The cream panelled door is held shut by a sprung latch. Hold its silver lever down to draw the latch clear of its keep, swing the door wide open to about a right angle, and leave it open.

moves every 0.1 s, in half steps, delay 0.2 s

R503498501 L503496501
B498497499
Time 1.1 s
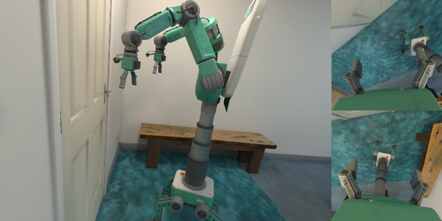C516 R489527569500600500525500597116e554441616 L460538463500600500525500597116e523441504

B493490497
R506496505 B485481494
B477471492
L513488515 B470462489
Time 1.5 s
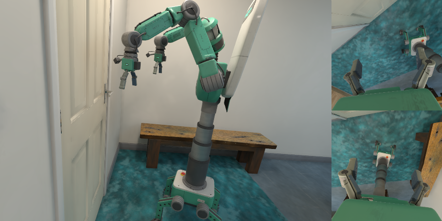C516 R491527570501600501525499597116e555441618 L461539465501600501525499597116e524441505

B466456487
B462452485
B459449485
B458449484
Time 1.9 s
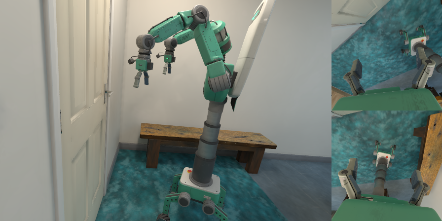C516 R510527588500600500529500596116e573440632 L477538483500600500529500596116e539441520

B459450484
B461453485
B465457487
B470463489
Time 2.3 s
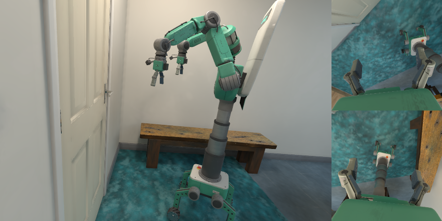C516 R535527609500600500533500594116e599441648 L496538506500600500533500594116e560441538

B476470491
B483479493
B492489496
hold
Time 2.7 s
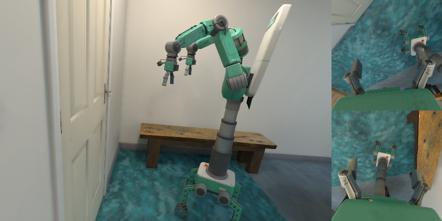C516 R551527621500600500536500593116e619441659 L510538519500600500536500593116e575441550

hold
hold
hold
hold
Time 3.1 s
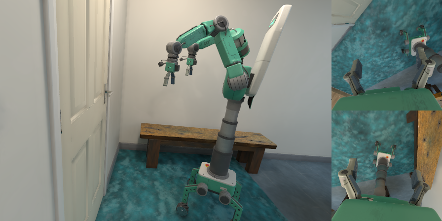C516 R552527622500600500536500593116e622441660 L511538521500600500536500593116e577442552

hold
hold
hold
hold
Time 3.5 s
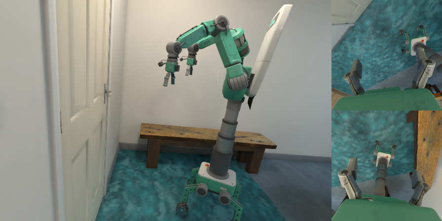C516 R553527622500600500536500593116e622441661 L511538521500600500536500593116e578441553

hold
L487504506500494506460
L467512515500486515460
L432524530501472529460
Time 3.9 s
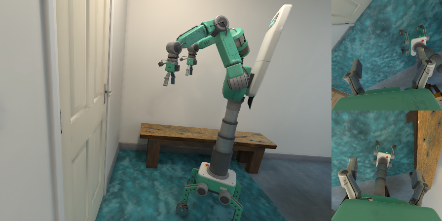C516 R553527623500600500536500593116e622441661 L511538521500600500536500593116e578441553

R503498503 L404536541505462542460
L392542549512458551460e461524502
L393540547517460553469e459516475
L417528537518468545500e463506451
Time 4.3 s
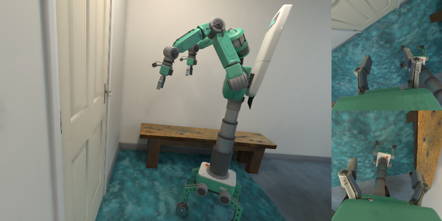C516 R553527622500600500536500593116e622441661 L495545528477597501514503599076e574444555

L445518524517478534500e470498432
L460512519515484529500e471496415
L464512518514486525500
L464514520516486522500e457516331
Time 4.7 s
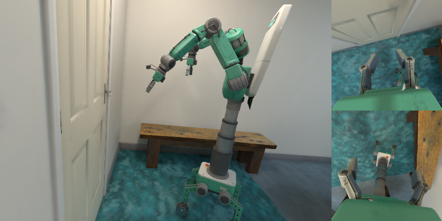C516 R553527622500600500536500593116e623441661 L478552535450586504494492599045e567446548

L462514520518486524500e450544304
L460510519519484526500e450568325
L458508520521484527500e452578375
L459510524521484527500e452582410
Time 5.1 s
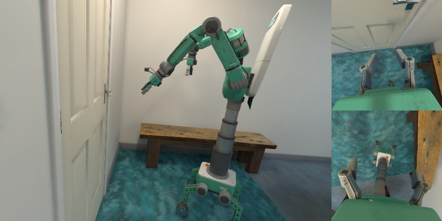C516 R553527623500600500536500593116e622441661 L471555539438578507487481597045e559449517

L450516533530480535500e442610416
L437522539543474543500
L430524537551468547500
L431524535554468546500
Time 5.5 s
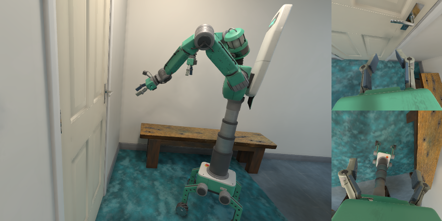C516 R553527622500600500536500593116e623441661 L461559544423563510480461590045e548467495

L438524537556468543500
L444524537557466541500
L449522537558466538500
L453522536560466536500
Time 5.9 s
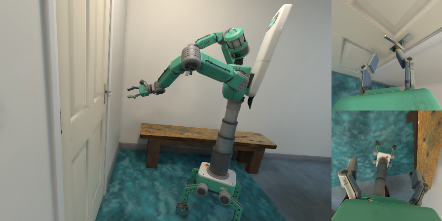C516 R553527622500600500536500593116e623441661 L444565551404528505479421557045e535495492

L448522533560466531500
L440522528557466528500
L435516514540476519500
L437508501519490508500
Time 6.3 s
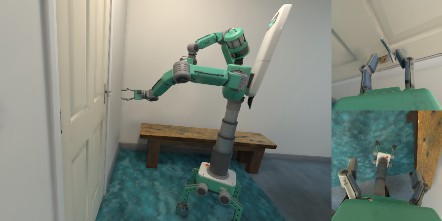C516 R553527622500600500536500593116e623441661 L432570558401507486491401514045e528515507

L449500493
L467498496
L486498502
L497498505
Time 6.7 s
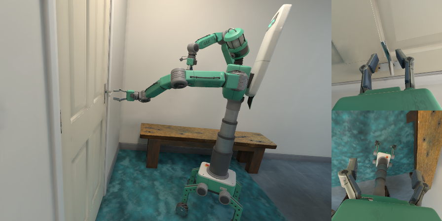C516 R553527622500600500536500593116e623441661 L419572557403503478497400499045e526525519

hold
L503496503500500500500
hold
hold
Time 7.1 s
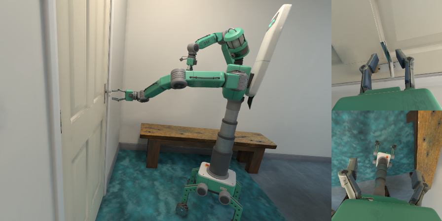C516 R553527622500600500536500593116e623441661 L418572557402503479497400500045e526526521

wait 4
L504494501
L505492503
L507492502
L507492502
L504494501
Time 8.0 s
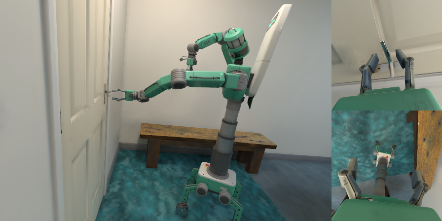C516 R553527622500600500536500593116e623441661 L418572557402503478497400499045e526526521

hold
hold
L492496501498500501495
L480498498498500501487
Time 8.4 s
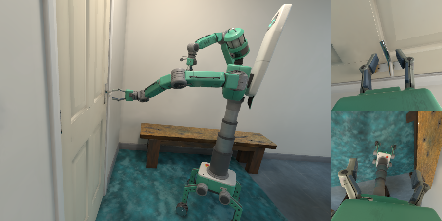C516 R553527622500600500536500593116e623441661 L418572558402503478497400499045e526525521

L482498497
L489498497
hold
hold
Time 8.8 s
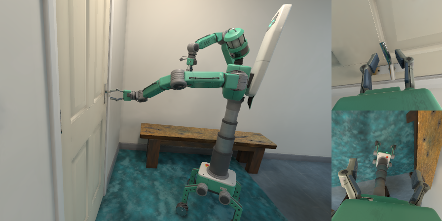C516 R553527622500600500536500593116e623441661 L415572557402503478497400500035e526527523

hold
L504494501500500500468
hold
hold
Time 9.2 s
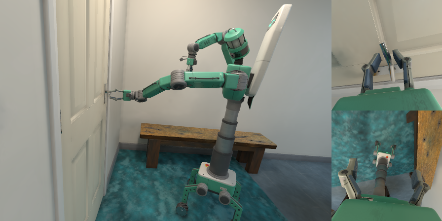C516 R553527622500600500536500593116e623441661 L414572557402503478497400500028e526528524

hold
hold
hold
L503506501511500503500
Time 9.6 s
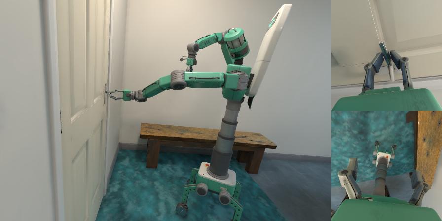C516 R553527622500600500536500593116e623441661 L414572557402503478497400499019e526528524

L503518503527500504500
L504534505541502504500
L503550510553502502500
L502554518560502504500
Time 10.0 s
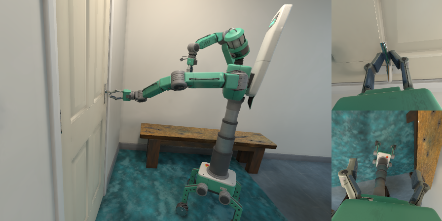C516 R554527623500600500536500593116e623441661 L414573557402503478500401486017e526529524

L502554525562502503500
L501552531561502501500
L502548533555504501500
L509534529535506499500
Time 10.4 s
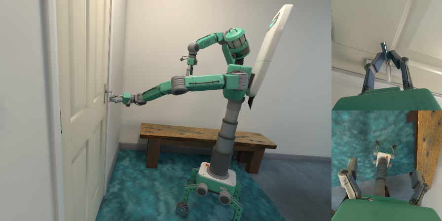C516 R554527622500600500536500593116e622441661 L414580558402506480504413450017e527536526

L519522521515508495500
L539518517505510494500
L557514515500512494500
L576508507488516495500e502484426
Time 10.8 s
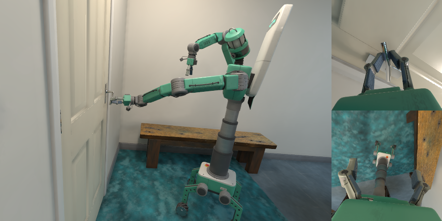C516 R553527622500600500536500593116e622441661 L415584561402509484505429430017e528539525

L590500499473518496500
L608492489459520496500
L620484481449522497500
L630478473441524500500
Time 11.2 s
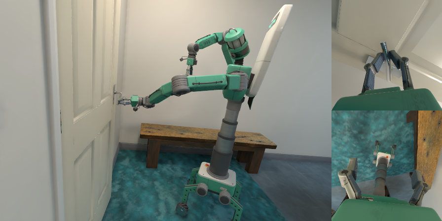C516 R553527622500600500536500593116e622441661 L431582559401508493498421439017e528533509

L635472468438526503500
L637470463435526508500
L636472459439526511500e555468403
L632484454458526507500e568486398
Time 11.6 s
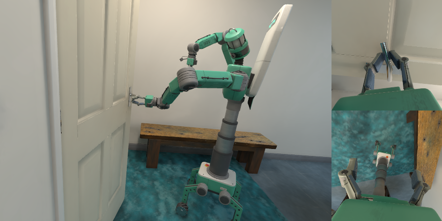C516 R553527622500600500536500593116e623441662 L459575551400505507494403476017e534521488

L629498450480526502500e585502391
L627498443490524503500e611516387
L623498438492524502500e636530381
L610498438494522502500
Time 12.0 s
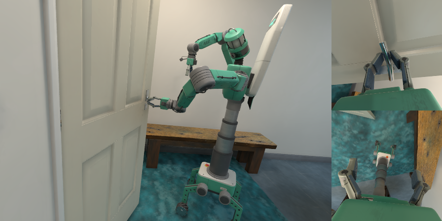C516 R553527623500600500536500593116e623441662 L486572540403503525496400498019e549517465

L597498442494518502500
L592498441497516503500e688544432
L599498429497518503500e699514453
L608496417494518502500e712490474
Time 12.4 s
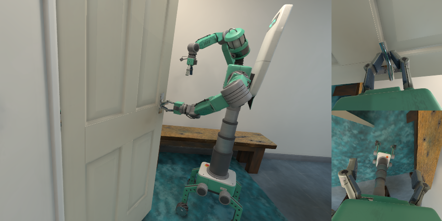C516 R553527622500600500536500593116e623441662 L508572527409503540497400499019e582526441

L611498406494512502500e696464494
L606498403493506504500e643436509
L597498402493504504500
L589498402
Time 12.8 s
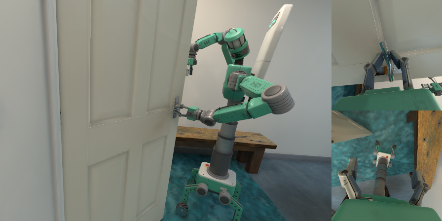C516 R553527622500600500536500593116e622441662 L530572509414502551497400499019e625525434

L583498398
L581498392e536432522
L577498387495496504500
L572498385e500452513
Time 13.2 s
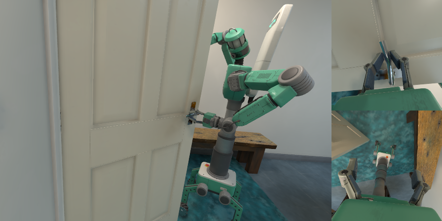C516 R553527623500600500536500593116e622441662 L548572487415503553497400500018e640504438

L567498382496496501500e485460507
L560498380496496501500
L554498380e477492495
L548498382498496501500e467502489
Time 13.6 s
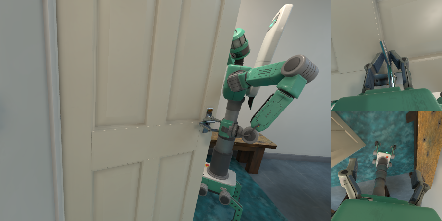C516 R553527622500600500536500593116e622441662 L561572465414502551498400502018e643493442

L540498389498496501500
L532498397
L526498404
L522498411498498501500e492538488
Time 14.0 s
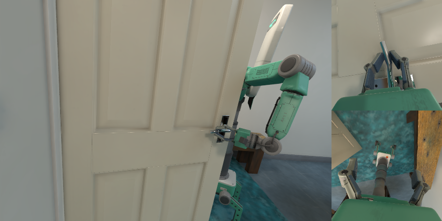C516 R553527622500600500536500593116e622441662 L572572437413502549499400503017e638492440

L518498417498496501500
L514498426498496501500
L511498436e497544490
L509498443e502546493
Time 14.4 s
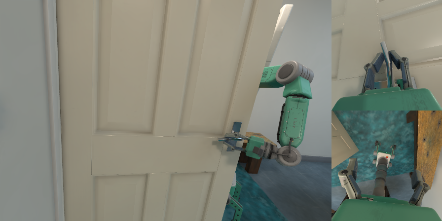C516 R553527622500600500536500593116e622441662 L575572418412502548500400503017e636499438

L508498451498498501500e498544492
L506498460
L505498469500498500500
L503498478
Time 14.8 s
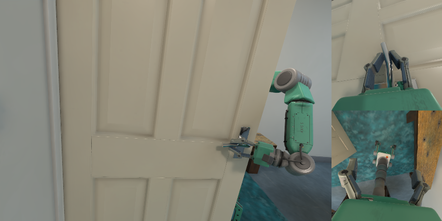C516 R553527622500600500536500593116e622441662 L576572406412502547500400504017e636506437

L503498484
L504498492
hold
hold
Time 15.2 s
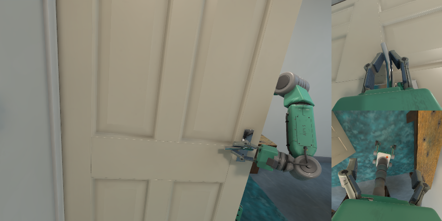C516 R553527622500600500536500593116e622441662 L577572401412502547500400504017e635510436

L503498503500500500540
L504498501500500500540
L508498499500500500540
L514498498500500500540
L530498490500498500540
L545494482498498501530
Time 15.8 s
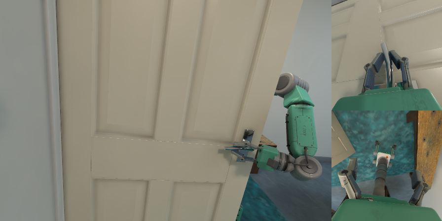C516 R553527622500600500536500593116e622441662 L577572401412502547500400504017e634511436

L564494469498488501500e533530504
L578494461500478500500e548524512
L589494457500470500500e557522515
L585494458500466500500
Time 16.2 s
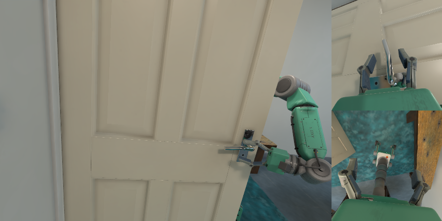C516 R553527622500600500536500593116e622441662 L583572397411502545500400504057e638514436

L569496467500470500500
L548494478500480500500
L524496488500490500500
hold
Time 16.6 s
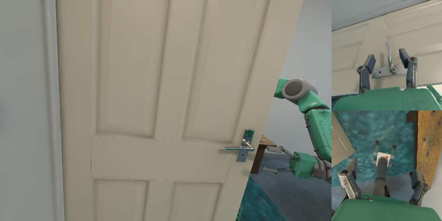C516 R553527622500600500536500593116e622441662 L601572387403502525499400504060e650515440

hold
hold
L501496504
hold
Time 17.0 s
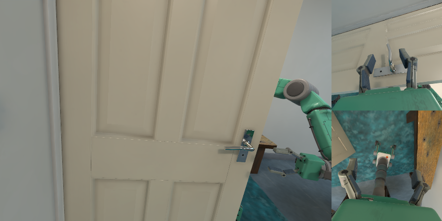C516 R553527622500600500536500593116e622441662 L605572385402502518498400504060e651516440

L499496504
hold
L499496504
hold
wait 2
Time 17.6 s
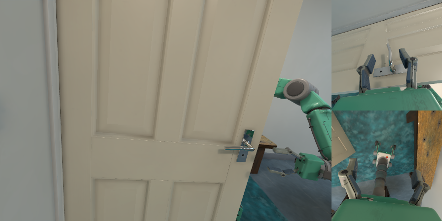C516 R553527622500600500536500593116e622441662 L605572385402502518498400504060e651515440

hold
hold
hold
hold
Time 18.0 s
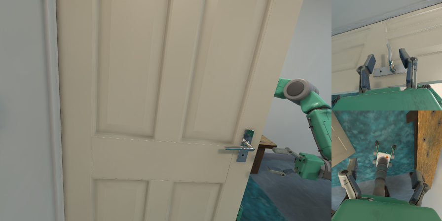C516 R553527622500600500536500593116e622441662 L605572385402502518498400504060e651515440

hold
hold
hold
hold
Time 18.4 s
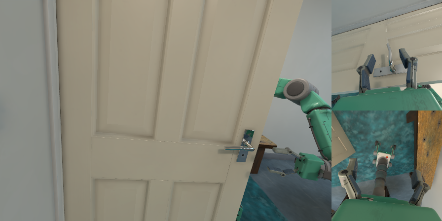C516 R553527622500600500536500593116e622441662 L605572385402502518498400504060e651515440

done
